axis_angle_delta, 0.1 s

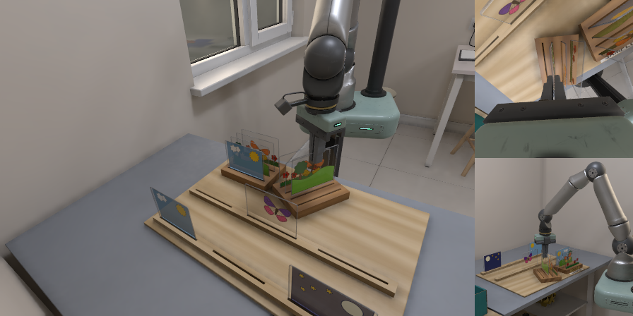R 468 -32 138, 0 0 -100, -77 -64 0, 2. Base. Camera 1019 -27 493, -79 -29 -54, -29 95 -9

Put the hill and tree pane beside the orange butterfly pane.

position: 0.1 0.0 -0.4; gripper: 0.0
